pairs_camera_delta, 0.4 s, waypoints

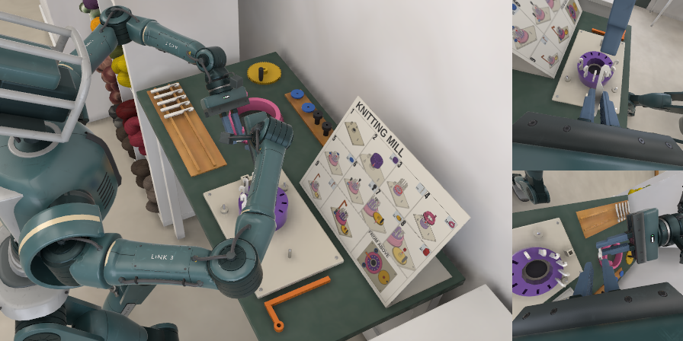R -18 -71 1299, -27 0 96, -25 -96 -7, 17. L -49 -82 1375, 31 95 11, -90 33 -30, 11. Base. Camera 1143, 0 -67 -74

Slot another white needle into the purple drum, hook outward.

R: position x=-3 y=-1 z=-1 rotation rx=+1.0 ry=-1.1 rz=-3.0 | L: position x=+3 y=+2 z=-4 rotation rx=-0.5 ry=+1.3 rz=+0.3 grip=-11 | base forward=+0 left=+0 turn_left=+0.0
